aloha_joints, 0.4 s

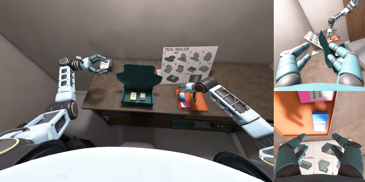R joints 21 57 -35 101 43 -63 -57, 536 -338 884, 47 -1 -88, 2 100 0, 64, tips 19 -40 131, 19 40 131, -19 40 131, -19 -40 131. L joints 38 20 13 57 97 -106 -18, 556 230 1074, 10 -99 -4, -90 -8 -43, 48, tips 18 32 130, 19 -32 131, -19 -32 131, -19 32 131. Torso joints 766. Base. Head 4 56. Camera 125 4 1454, 55 3 -83, 6 -100 0
[0.658, 0.348, 0.221, 0.990, 1.699, -1.843, -0.309, 0.43, 0.018, 0.032, 0.130, 0.019, -0.032, 0.131, -0.019, -0.032, 0.131, -0.019, 0.032, 0.131, 0.371, 0.989, -0.608, 1.758, 0.757, -1.097, -1.003, 0.57, 0.019, -0.040, 0.131, 0.019, 0.040, 0.131, -0.019, 0.040, 0.131, -0.019, -0.040, 0.131, 0.766, 0.000, 0.000, 0.000, 0.062, 0.982]

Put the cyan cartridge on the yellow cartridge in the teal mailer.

[0.658, 0.348, 0.221, 0.989, 1.699, -1.843, -0.310, 0.43, 0.018, 0.033, 0.130, 0.019, -0.031, 0.131, -0.019, -0.032, 0.131, -0.019, 0.033, 0.131, 0.343, 0.937, -0.639, 1.675, 0.696, -1.023, -0.994, 0.57, 0.019, -0.040, 0.131, 0.019, 0.040, 0.131, -0.019, 0.040, 0.131, -0.019, -0.040, 0.131, 0.766, 0.000, 0.000, 0.000, 0.062, 0.982]
